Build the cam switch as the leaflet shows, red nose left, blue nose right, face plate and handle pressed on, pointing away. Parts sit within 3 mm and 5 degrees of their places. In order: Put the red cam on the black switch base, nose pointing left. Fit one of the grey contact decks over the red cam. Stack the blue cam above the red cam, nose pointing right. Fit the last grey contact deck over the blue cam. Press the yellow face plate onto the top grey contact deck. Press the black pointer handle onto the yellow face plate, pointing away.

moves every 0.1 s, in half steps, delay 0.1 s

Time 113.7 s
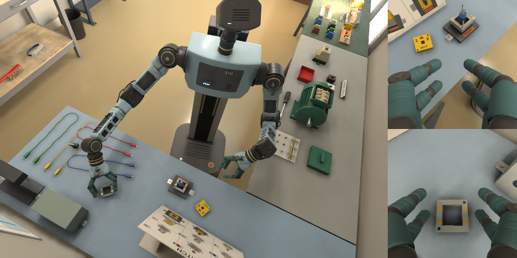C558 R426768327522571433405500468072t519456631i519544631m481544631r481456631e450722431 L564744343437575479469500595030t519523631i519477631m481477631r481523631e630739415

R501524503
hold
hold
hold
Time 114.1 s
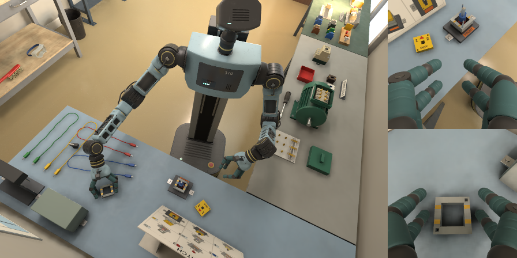C558 R426772327522571433405500468072t519456631i519544631m481544631r481456631e451722430 L564744343437575479469500595030t519523631i519477631m481477631r481523631e630739415

Rt500505500i500495500m500495500r500506500
Rt500510500r500510500
Rt500504500i500495500m500495500r500505500
Rt500505500i500495500m500495500r500505500
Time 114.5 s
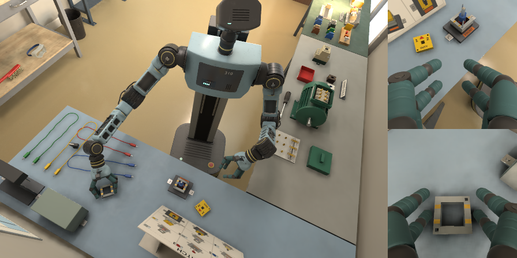C558 R426772327522571433405500468060t519463631i519539631m481539631r481462631e451722430 L564744343437575479469500595030t519523631i519477631m481477631r481523631e630739415

Ri500495500m500495500r500504500
Rt500501500i500499500m500499500r500501500
R502500501t500510498i500485498m500485498r500515498
Rt500519495i500471493m500471493r500529492
R502496501t500522494i500467490m500466490r500534489
R504480501t500492501i500509501m500501500r500499500
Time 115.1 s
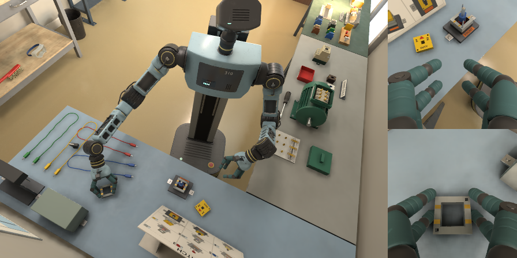C558 R426772327522571433405500468024t519478628i519519628m481534631r481467631e451722430 L564744343437575479469500595030t519523631i519477631m481477631r481523631e630739415

R506458502500502500500t500484504i500521505
R518432503500508500500
R538414506500516500500m500499500
R567410508500522500500m500498500
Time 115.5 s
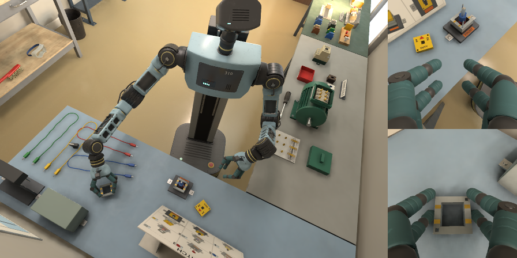C558 R427766327521571433404500470049t519467631i519532631m481536631r481465631e450723433 L564744343437575479469500595030t519523631i519477631m481477631r481523631e630739415

R592412511498528499500
R614422510498532499500
R626432511498534499500m500497500
R634444512498534499500r500502500e534530511
